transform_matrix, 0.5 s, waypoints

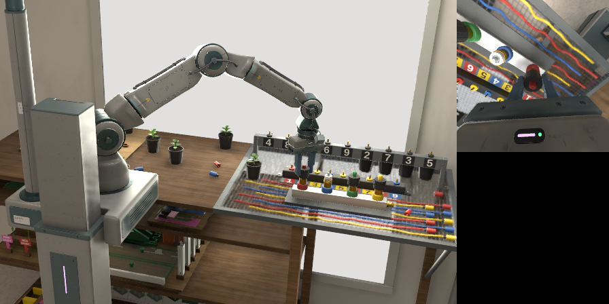R 392 -553 112, 0 0 -100, -63 77 0, 36. Base. Camera -1424 -758 962, 89 23 -40, 26 -97 3
matrix: -0.773 -0.634 -0.004 0.392 -0.634 0.773 -0.001 -0.553 0.004 0.002 -1.000 0.112; gripper: 0.036
base: 0.000 0.000 0.000

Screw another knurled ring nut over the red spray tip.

matrix: -0.981 -0.192 -0.012 0.392 -0.192 0.981 -0.002 -0.553 0.013 0.000 -1.000 0.112; gripper: 0.026
